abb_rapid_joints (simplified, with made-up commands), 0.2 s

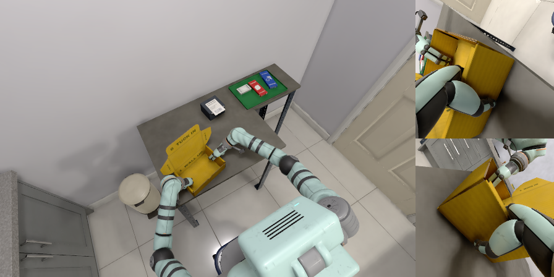R joints 56 27 -34 56 117 -77 -66, 594 -82 820, 21 25 -95, -12 97 23, 12, tips 13 30 102, 17 53 104, 4 56 104. L joints 41 28 -25 92 80 -98 -25, 532 134 821, 27 22 -94, -7 97 21, 3, tips 14 -32 104, 20 -50 104, 3 -47 104. Torso joints 237. Base. Camera 132 133 1852, 49 -20 -85, -48 -88 -7
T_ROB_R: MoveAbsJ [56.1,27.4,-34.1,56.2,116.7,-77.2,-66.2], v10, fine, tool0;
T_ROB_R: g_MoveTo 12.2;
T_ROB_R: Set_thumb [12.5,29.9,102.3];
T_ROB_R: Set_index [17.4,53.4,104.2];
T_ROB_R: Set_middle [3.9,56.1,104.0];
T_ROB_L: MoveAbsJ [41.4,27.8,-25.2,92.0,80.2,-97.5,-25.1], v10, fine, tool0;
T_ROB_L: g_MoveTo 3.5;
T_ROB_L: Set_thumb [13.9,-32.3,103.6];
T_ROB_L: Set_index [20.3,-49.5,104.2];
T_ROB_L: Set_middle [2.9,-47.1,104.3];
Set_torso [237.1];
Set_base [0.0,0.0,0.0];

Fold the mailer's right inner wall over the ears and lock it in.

T_ROB_R: MoveAbsJ [56.0,27.4,-34.0,56.2,116.8,-77.2,-66.4], v10, fine, tool0;
T_ROB_R: g_MoveTo 0.4;
T_ROB_R: Set_thumb [15.5,47.4,95.9];
T_ROB_R: Set_index [17.0,40.0,99.8];
T_ROB_R: Set_middle [3.9,47.2,101.3];
T_ROB_L: MoveAbsJ [41.5,28.0,-25.4,91.8,80.5,-97.9,-25.4], v10, fine, tool0;
T_ROB_L: g_MoveTo 0.0;
T_ROB_L: Set_thumb [8.4,-60.9,87.1];
T_ROB_L: Set_index [16.6,-34.5,98.1];
T_ROB_L: Set_middle [3.7,-43.3,102.4];
Set_base [0.0,-0.1,0.0];
